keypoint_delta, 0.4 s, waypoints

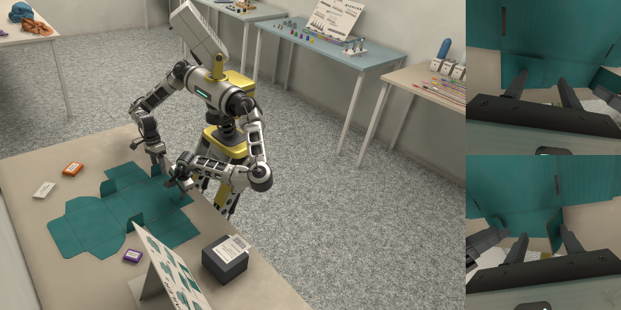R -253 974 1217, 22 94 -25, -61 33 72, 60. L -163 1000 1109, -21 94 26, -61 -33 72, 59. Base. Camera 1030, 4 58 81, 100 -7 0

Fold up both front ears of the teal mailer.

R516525481498501502504499495 L500505499496497506501502499 B500500500
